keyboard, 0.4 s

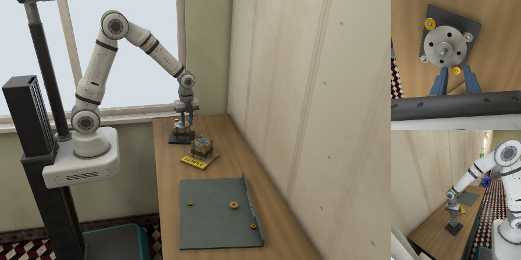R -44 632 1234, 0 100 1, 95 0 32, 27. Camera 735, 0 48 88, 100 1 0

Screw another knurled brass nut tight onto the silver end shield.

> d1 r17 s16 q14
